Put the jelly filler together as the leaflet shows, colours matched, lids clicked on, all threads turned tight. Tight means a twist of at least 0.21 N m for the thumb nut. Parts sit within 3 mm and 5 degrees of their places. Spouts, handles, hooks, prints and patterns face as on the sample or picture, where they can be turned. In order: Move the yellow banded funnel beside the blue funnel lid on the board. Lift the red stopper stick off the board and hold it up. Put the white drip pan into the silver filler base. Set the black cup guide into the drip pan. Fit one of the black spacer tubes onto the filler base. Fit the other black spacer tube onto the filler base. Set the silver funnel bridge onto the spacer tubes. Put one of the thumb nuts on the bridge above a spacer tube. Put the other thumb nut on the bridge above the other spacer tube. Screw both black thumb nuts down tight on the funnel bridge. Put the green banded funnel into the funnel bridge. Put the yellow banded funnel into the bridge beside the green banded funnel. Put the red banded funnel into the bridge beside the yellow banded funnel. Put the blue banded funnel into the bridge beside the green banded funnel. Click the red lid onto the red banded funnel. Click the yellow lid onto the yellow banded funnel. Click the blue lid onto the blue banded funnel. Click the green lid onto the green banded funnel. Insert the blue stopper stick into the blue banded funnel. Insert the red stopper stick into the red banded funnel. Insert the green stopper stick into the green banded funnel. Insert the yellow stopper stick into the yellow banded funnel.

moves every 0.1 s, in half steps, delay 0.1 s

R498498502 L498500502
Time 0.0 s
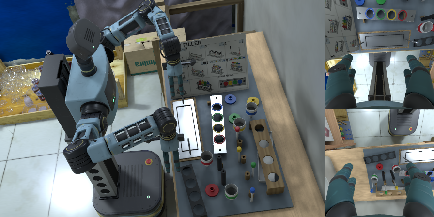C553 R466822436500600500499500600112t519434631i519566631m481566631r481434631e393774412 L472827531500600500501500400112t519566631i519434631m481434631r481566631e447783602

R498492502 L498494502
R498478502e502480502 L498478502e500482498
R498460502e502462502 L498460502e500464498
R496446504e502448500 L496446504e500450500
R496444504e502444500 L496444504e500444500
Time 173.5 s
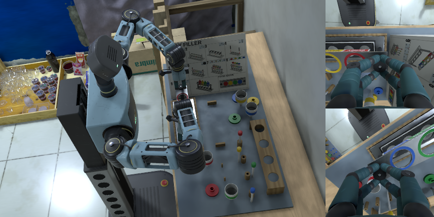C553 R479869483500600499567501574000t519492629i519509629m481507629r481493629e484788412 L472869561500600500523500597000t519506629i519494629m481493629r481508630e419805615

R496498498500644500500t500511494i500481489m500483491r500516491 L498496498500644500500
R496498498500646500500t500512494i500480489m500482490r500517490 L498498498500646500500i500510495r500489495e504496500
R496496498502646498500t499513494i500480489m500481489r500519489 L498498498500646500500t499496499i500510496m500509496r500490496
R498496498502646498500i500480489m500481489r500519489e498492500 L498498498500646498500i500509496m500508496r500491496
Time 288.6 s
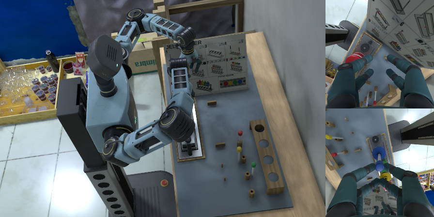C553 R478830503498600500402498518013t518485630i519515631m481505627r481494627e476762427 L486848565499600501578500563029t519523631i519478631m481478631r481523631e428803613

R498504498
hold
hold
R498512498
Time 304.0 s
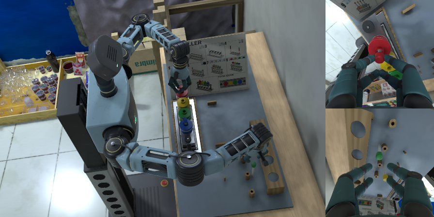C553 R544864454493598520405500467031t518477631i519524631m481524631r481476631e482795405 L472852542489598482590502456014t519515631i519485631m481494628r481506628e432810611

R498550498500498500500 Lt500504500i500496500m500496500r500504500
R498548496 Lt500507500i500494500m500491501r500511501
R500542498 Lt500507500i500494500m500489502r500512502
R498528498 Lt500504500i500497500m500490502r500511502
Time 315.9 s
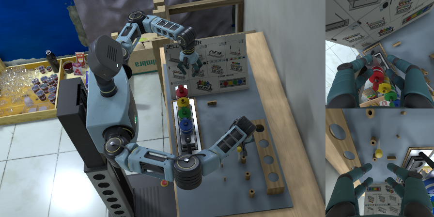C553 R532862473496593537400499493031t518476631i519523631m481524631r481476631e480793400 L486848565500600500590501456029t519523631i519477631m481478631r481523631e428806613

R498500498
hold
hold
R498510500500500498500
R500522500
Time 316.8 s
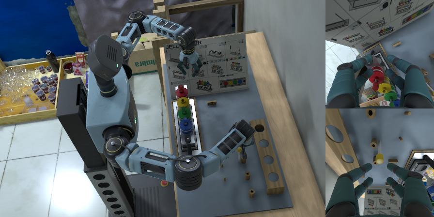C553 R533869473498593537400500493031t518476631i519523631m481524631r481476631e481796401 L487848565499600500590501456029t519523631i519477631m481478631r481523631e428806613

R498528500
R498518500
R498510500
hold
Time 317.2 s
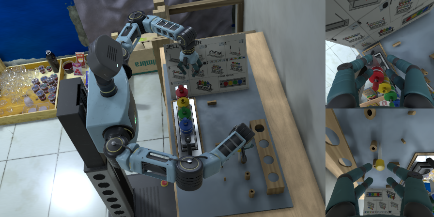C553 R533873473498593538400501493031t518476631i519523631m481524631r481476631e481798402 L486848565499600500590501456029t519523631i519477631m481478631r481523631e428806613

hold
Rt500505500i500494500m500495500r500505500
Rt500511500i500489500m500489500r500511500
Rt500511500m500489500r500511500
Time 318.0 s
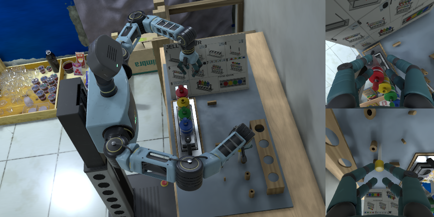C553 R533873473498593538400501493015t518484630i519515630m481509628r481491628e482798402 L487848565499600500590501456029t519523631i519477631m481478631r481523631e428806613

Ri500490496m500494498r500506498
Rr500503499
Ri500489496
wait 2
R498484498t500511496i500483493m500492496r500508496e500488502
R494464502t500515494i500477489m500487493r500513493 Le502494500
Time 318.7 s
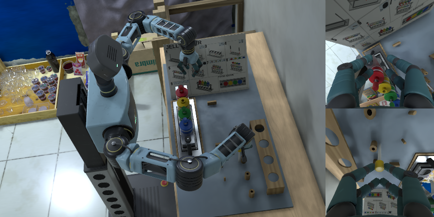C553 R533873473498593538400501493014t518484630i519515631m481507628r481493628e481797402 L487848565499600500590501456029t519523631i519477631m481478631r481523631e428806613

R481438515m500487493
R464418534t500515494i500477489r500513493
R442414556
R427416573
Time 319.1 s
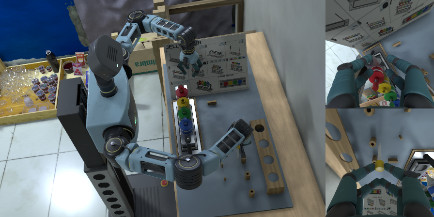C553 R530864476498593538400501493013t518485630i519515631m481506627r481494627e481791401 L487848565499600500590501456029t519523631i519477631m481478631r481523631e428805613

R416422585
R410426590
R408426592
R408426592
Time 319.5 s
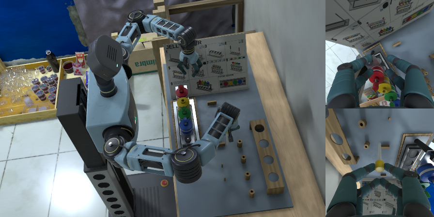C553 R516850491498593537400501493013t518485630i519515631m481506627r481494627e480783405 L487848565499600500590501456029t519523631i519477631m481478631r481523631e428805613

R408426590
R408428590e498446558
R408428590
R408428592
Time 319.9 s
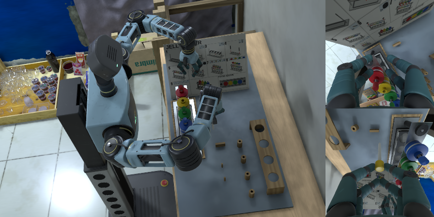C553 R503840504498593537400501493013t518485630i519515631m481506627r481494627e480774413 L486848565499600500590501456029t519523631i519477631m481478631r481523631e428805613

R408426592
R408426590
R410428588
R412430586
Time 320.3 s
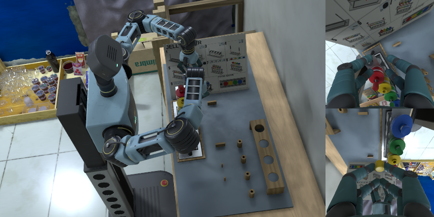C553 R489829519498593537400501493013t518485630i519515631m481506627r481494627e478766425 L486848566499600500590501456029t519523631i519477631m481478631r481523631e428805613

R421442577
R432458564
R453486543
R470512526
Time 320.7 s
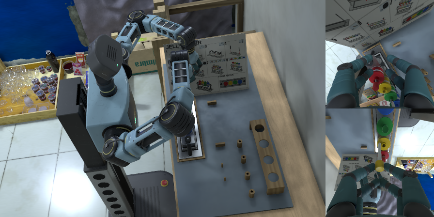C553 R476820532498593537400501493013t518485630i519515631m481506627r481494627e475761435 L486848566499600500590501456029t519523631i519477631m481478631r481523631e428805613

R485522511
R494522502
R496514500
hold
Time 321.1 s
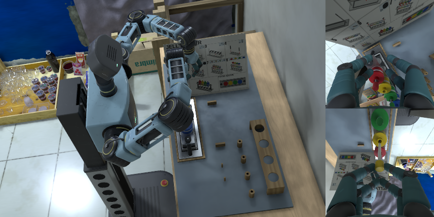C553 R475823534498593537400501493013t518485630i519515631m481506627r481494627e475762437 L487848565499600500590501456029t519523631i519477631m481478631r481523631e428805613

hold
hold
hold
R500508496
R500518496
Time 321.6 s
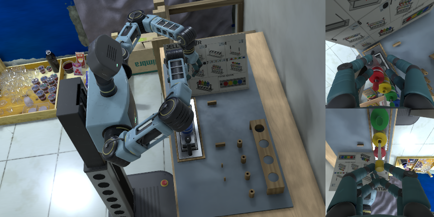C553 R475824534498593537400501493013t518485630i519515631m481506627r481494627e475762437 L486848566499600500590501456029t519523631i519477631m481478631r481523631e428805613

R500526498502500502500
R498528498
R498524498
R498518498
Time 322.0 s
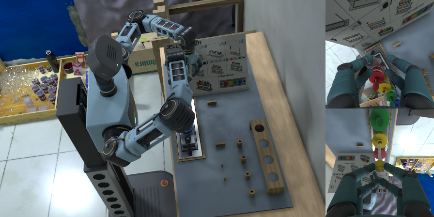C553 R475828534497592538400500493013t518485630i519515631m481506627r481494627e476764437 L487848566499600500590501456029t519523631i519477631m481478631r481523631e428805613

hold
hold
hold
hold
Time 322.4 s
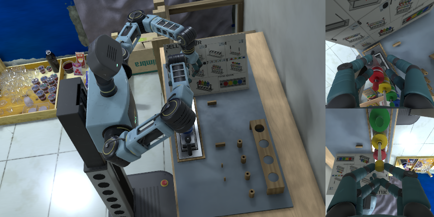C553 R475829534497592538400500493013t518485630i519515631m481506627r481494627e476764437 L486848566499600500590501456029t519523631i519477631m481478631r481523631e428805613

R496510496
R496526494498500498500
R496552494
R496572496
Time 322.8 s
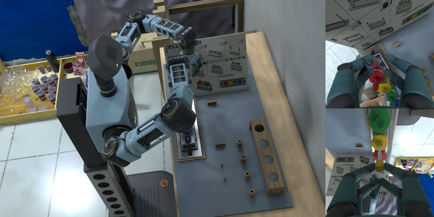C553 R475834533498593537400500493013t518485630i519515631m481506627r481494627e477765438 L486848565499600500590501456029t519523631i519477631m481478631r481523631e428805613

R498584496
R496582498
R496570496
R496554496
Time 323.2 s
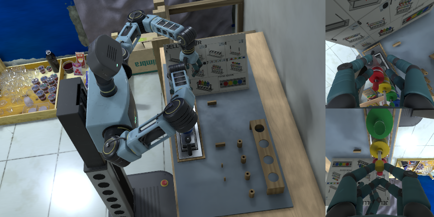C553 R475847533498593537400500493013t518485630i519515631m481506627r481494627e479769441 L487848566499600500590501456029t519523631i519477631m481478631r481523631e428805613

R498536496
R498522498
R498512498
hold
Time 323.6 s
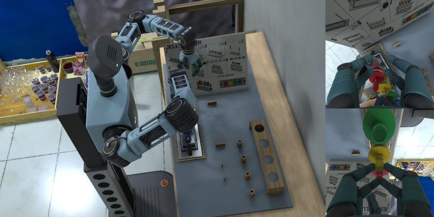C553 R475851533498593537400500493013t518485630i519515631m481506627r481494627e479770442 L486848566499600500590501456029t519523631i519477631m481478631r481523631e428805613

hold
hold
hold
Rt500507497i500487495m500493497r500506497
Rt500501500i500501500m500499500r500499500
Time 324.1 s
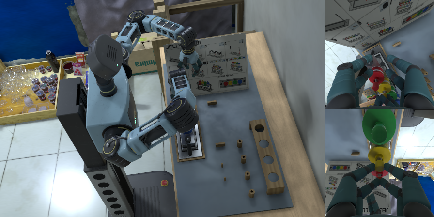C553 R475851533498593537400500493014t518485630i519515631m481506627r481494627e479770442 L486848566499600500590501456029t519523631i519477631m481478631r481523631e428805613

Rt500498500i500502500m500502500r500498500
Rt500496500i500504500m500504500r500496500
Rt500493500i500505500m500510501r500492501
Rt500493501i500505500m500511503r500489503
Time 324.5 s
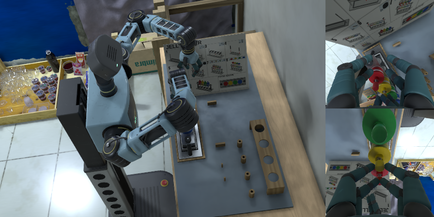C553 R475851533498593537400500493022t518481630i519519631m481510628r481490628e479770442 L486848566499600500590501456029t519523631i519477631m481478631r481523631e428805613

Rt500497501m500511503r500490503
Rm500508502r500492502
R498490498m500505501r500495501
R498474498
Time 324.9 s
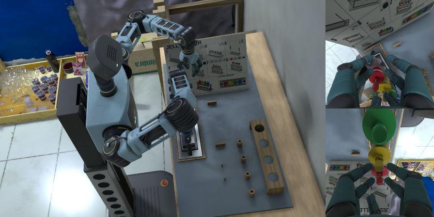C553 R475851533498593537400500493029t518478631i519522631m481521630r481480630e479770442 L486848566499600500590501456029t519523631i519477631m481478631r481523631e428805613

R503456490498498498500r500498501
R512444477494492498500
R525444454488484493500t500488500i500512500m500513500r500487500
R543454431481474491500t500479500i500521500m500522500r500479500
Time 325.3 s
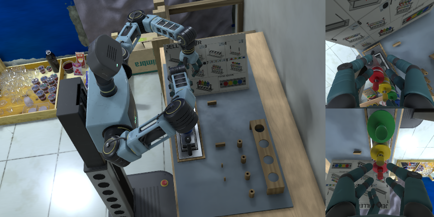C553 R476843531498594535401502489033t518475631i519524631m481524631r481476631e479768438 L486848566500600500590501456029t519523631i519477631m481478631r481523631e428805613

R556466412475466488500
R563476400471462488500i500512500m500512500
R565480396469458490500
R565480394468458492500e497496458
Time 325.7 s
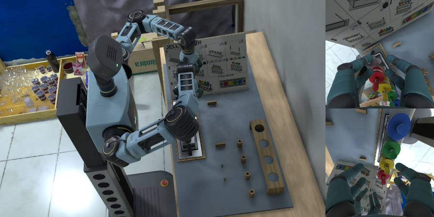C553 R486839516499598521405505470069t518457631i519542631m481542631r481458631e479768430 L487848565499600500590501456029t519523631i519477631m481478631r481523631e428805613

R563480398468458492500
R559482404470462494500
R548484419474468496500
R536488438480476497500
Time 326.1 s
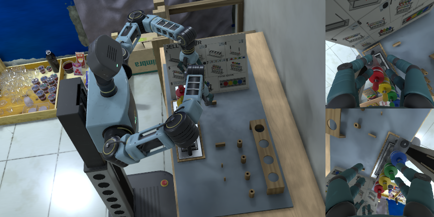C553 R496836501499600506413502450070t518457631i519543631m481543631r481457631e479767424 L486848565499600500590501456029t519523631i519477631m481478631r481523631e428806613

R523492459486484499500
R512496477
hold
hold
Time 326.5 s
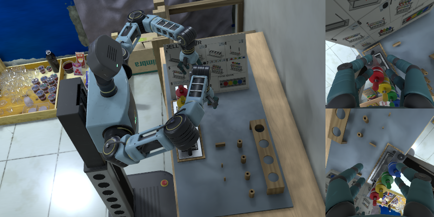C553 R499835496499600500417499444070t518457631i519543631m481543631r481457631e478767423 L486848566499600500590501456029t519523631i519477631m481478631r481523631e428806613

hold
hold
L508490497t500512500i500488500m500487500r500512500
L520482495t500520500i500480500m500479500r500520500
L544464495500500498500t500518500
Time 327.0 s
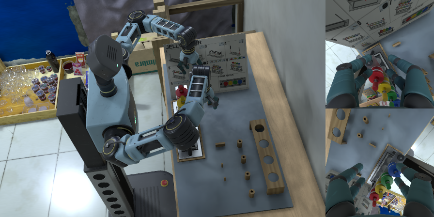C553 R499835496499600500417499444070t518457631i519543631m481543631r481457631e478767423 L488847565499600500590501456048t519533631i519469631m481469631r481531631e430806612

L565450494r500512500
L573444493m500495500
L571446491
L555456492
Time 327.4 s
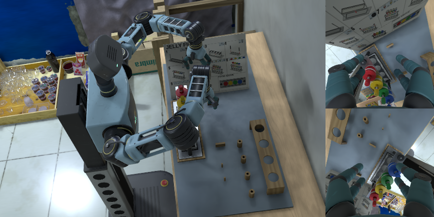C553 R499835496499600500417499444070t518457631i519543631m481543631r481457631e478767423 L498840565500600500590500457069t519543631i519458631m481457631r481543631e439806608

L538468495e537484480
L520480497
hold
hold
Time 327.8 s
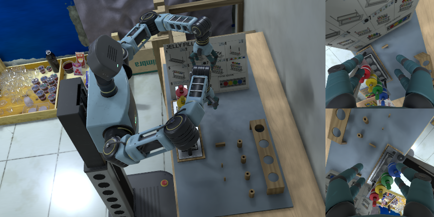C553 R499835496499600500417499444070t518457631i519543631m481543631r481457631e478767423 L504836565500600500590500457069t519543631i519458631m481457631r481543631e444804606

hold
hold
hold
hold
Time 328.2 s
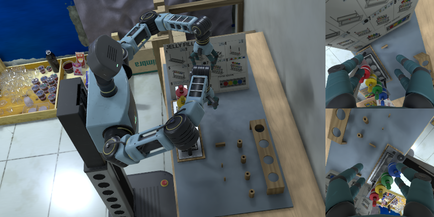C553 R499835496499600500417499444070t518457631i519543631m481543631r481457631e478767423 L504835565500600500590500456069t519543631i519458631m481457631r481543631e444804606

hold
hold
hold
hold
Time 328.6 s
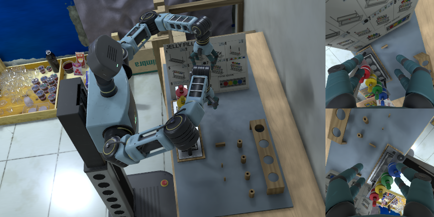C553 R499835496499600500417499444070t518457631i519543631m481543631r481457631e478767423 L504835565500600500590500456069t519543631i519458631m481457631r481543631e444804606

done
